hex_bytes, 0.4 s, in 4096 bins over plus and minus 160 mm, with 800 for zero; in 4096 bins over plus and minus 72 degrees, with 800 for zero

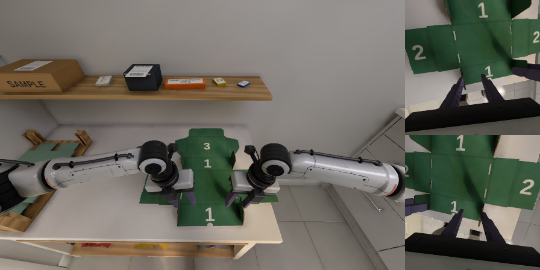R 120 536 211, -19 98 0, 98 19 1, 54. L -62 525 210, 19 98 0, 98 -19 1, 53. Base. Head 0 44. Camera 1377, 0 69 72, 100 0 0

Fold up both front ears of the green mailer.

7FF6E592294C7FC802B817FE9099226A98067FEB8A800800800800800
